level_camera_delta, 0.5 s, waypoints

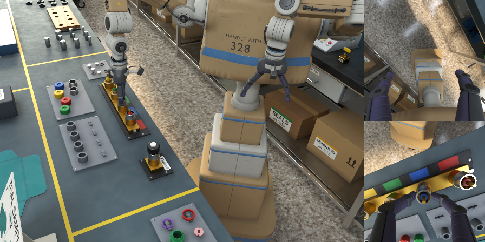R -201 758 1065, 0 100 -1, 6 -1 -100, 28, tips 0 -23 146, 0 21 146. L 305 635 940, 0 100 0, -99 0 15, 126, tips 0 75 146, 0 -74 147. Base. Camera 828, 2 63 78, 100 -4 0

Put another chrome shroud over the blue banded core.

R500501500500500500507t500495500i500505500 L500500500500500500500 B500500500
